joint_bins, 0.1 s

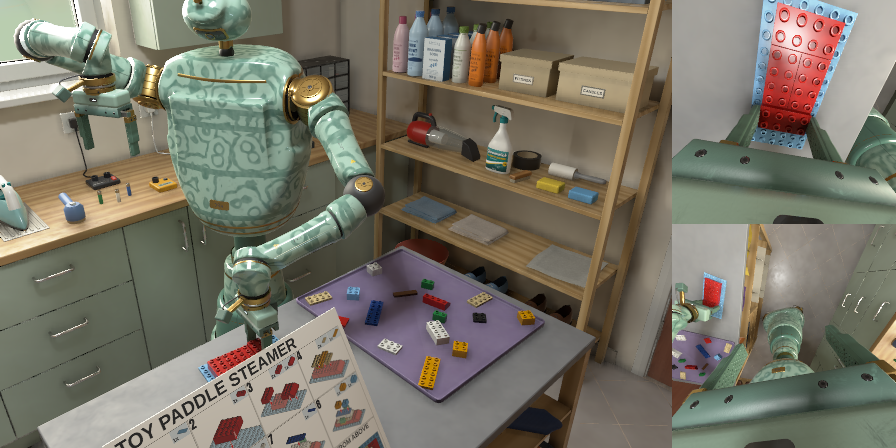R joints 126 25 -99 99 -96 111 -144, 403 -84 446, 0 0 -100, 0 -100 0, 110. L joints 56 43 -79 86 90 -87 35, 451 263 32, 0 0 -100, -56 -83 1, 63. Torso joints 449. Base. Camera 1313 772 838, -83 -31 -45, -35 94 -1

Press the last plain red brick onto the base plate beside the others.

128 128 128 128 128 128 128 255 127 127 128 127 127 129 127 122 128 128 128 128
